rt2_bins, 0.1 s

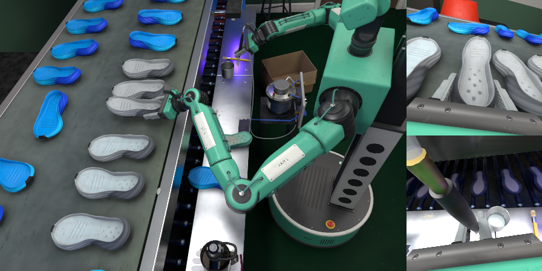R 602 -284 902, 74 30 -60, 39 -92 2, 15. L 731 360 1094, 92 16 -36, 18 -98 2, 69. Base. Camera 151 981 1920, 32 -53 -78, -92 -38 -11

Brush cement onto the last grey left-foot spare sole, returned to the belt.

0 128 128 128 128 128 128 254 122 116 143 124 115 129 105 128 128 128
